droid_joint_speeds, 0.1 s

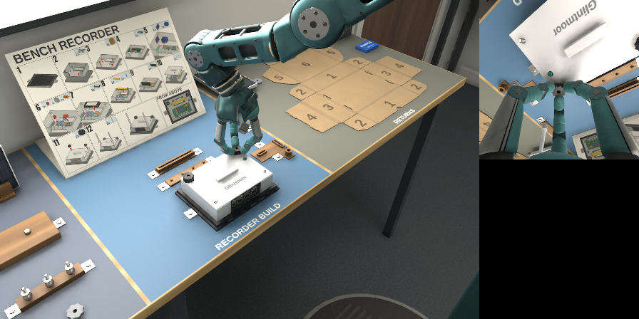R joints -20 40 31 -5 -111 -7, 471 132 869, 0 -1 -100, 89 46 0, 18, tips 0 -18 152, 15 8 152, -14 8 152. Torso joints 824. Base. Camera -103 643 1486, 56 -51 -65, -67 -74 1

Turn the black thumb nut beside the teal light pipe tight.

[0.27, -0.28, 0.53, 1.16, 0.03, 1.86, 0.98, 0.000, 0.000, 0.000, 0.000, 0.000, 0.000, 0.000, 0.000, 0.000, 0.000, 0.000, 0.000, 0.00]
